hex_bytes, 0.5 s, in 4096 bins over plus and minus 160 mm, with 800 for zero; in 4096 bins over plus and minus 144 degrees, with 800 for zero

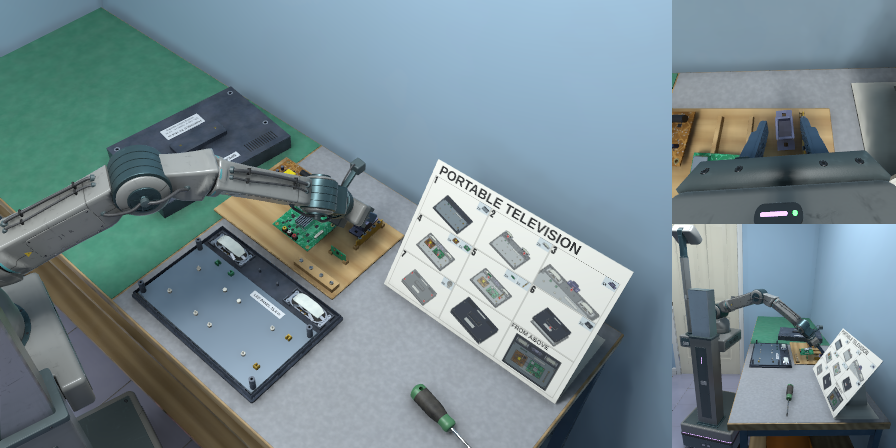R 48 1221 1114, 40 77 51, 79 0 -62, 46. Base. Camera 1286, -1 75 66, 100 1 0

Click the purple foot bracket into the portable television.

75D802922800800800953800800800
